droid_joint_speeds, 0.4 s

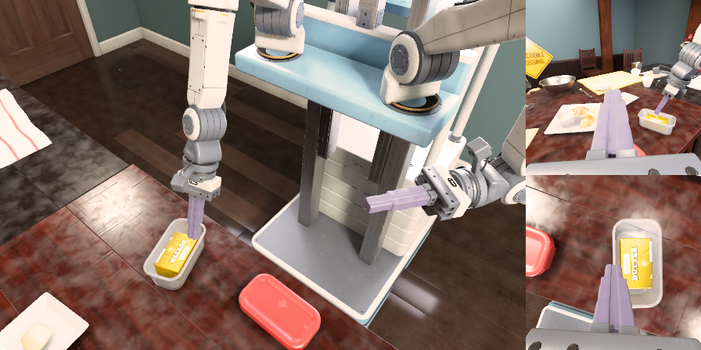R joints -19 47 110 120 -2 63, 753 -35 118, 35 8 -93, 26 -97 1, 0. L joints 57 45 137 86 90 2, 629 279 323, 80 -60 1, -60 -80 6, 0. Torso joints 764. Camera 1041 406 766, -55 -47 -69, -64 77 -1

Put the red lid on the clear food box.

[-0.32, 0.09, -0.11, -0.39, -0.24, 0.90, 1.00, -0.48, 0.45, -0.07, 1.08, -0.04, -0.17, 1.00, 0.000]
